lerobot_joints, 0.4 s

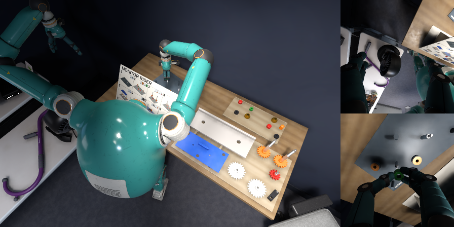R joints 116 40 -105 82 -66 68 40, 522 -64 937, -1 2 -100, -96 -29 0, 11, tips 0 -13 145, 12 14 146, -12 15 146. L joints 148 104 -102 104 -61 115 -58, 332 410 1216, -1 -1 -100, 0 -100 1, 126, tips 0 75 145, 12 -74 147, -12 -74 147. Torso joints 465. Base. Camera -321 -329 1876, 51 16 -84, 25 -97 -3
{"right_j1.pos": 116.1, "right_j2.pos": 40.1, "right_j3.pos": -105.0, "right_j4.pos": 81.9, "right_j5.pos": -66.0, "right_j6.pos": 67.7, "right_j7.pos": 40.5, "right_grip.pos": 8, "right_thumb_x.pos": 0.0, "right_thumb_y.pos": -13.5, "right_thumb_z.pos": 144.9, "right_index_x.pos": 11.5, "right_index_y.pos": 13.7, "right_index_z.pos": 146.3, "right_middle_x.pos": -11.5, "right_middle_y.pos": 14.7, "right_middle_z.pos": 146.4, "left_j1.pos": 148.4, "left_j2.pos": 104.3, "left_j3.pos": -101.8, "left_j4.pos": 103.7, "left_j5.pos": -60.9, "left_j6.pos": 115.0, "left_j7.pos": -58.1, "left_grip.pos": 100, "left_thumb_x.pos": 0.0, "left_thumb_y.pos": 75.1, "left_thumb_z.pos": 145.4, "left_index_x.pos": 11.5, "left_index_y.pos": -74.0, "left_index_z.pos": 146.6, "left_middle_x.pos": -11.5, "left_middle_y.pos": -74.0, "left_middle_z.pos": 146.6, "t1.pos": 465.2, "forward.pos": 0.0, "left.pos": 0.0, "turn_left.pos": 0.0}

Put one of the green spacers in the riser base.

{"right_j1.pos": 115.5, "right_j2.pos": 38.5, "right_j3.pos": -104.7, "right_j4.pos": 80.5, "right_j5.pos": -66.2, "right_j6.pos": 67.2, "right_j7.pos": 40.6, "right_grip.pos": 0, "right_thumb_x.pos": 0.0, "right_thumb_y.pos": -5.5, "right_thumb_z.pos": 141.9, "right_index_x.pos": 11.5, "right_index_y.pos": 6.1, "right_index_z.pos": 143.2, "right_middle_x.pos": -11.5, "right_middle_y.pos": 5.7, "right_middle_z.pos": 142.5, "left_j1.pos": 148.4, "left_j2.pos": 104.3, "left_j3.pos": -101.9, "left_j4.pos": 103.7, "left_j5.pos": -60.9, "left_j6.pos": 115.0, "left_j7.pos": -58.2, "left_grip.pos": 100, "left_thumb_x.pos": 0.0, "left_thumb_y.pos": 75.1, "left_thumb_z.pos": 145.4, "left_index_x.pos": 11.5, "left_index_y.pos": -74.0, "left_index_z.pos": 146.6, "left_middle_x.pos": -11.5, "left_middle_y.pos": -74.0, "left_middle_z.pos": 146.6, "t1.pos": 465.2, "forward.pos": -0.2, "left.pos": -0.2, "turn_left.pos": 0.0}
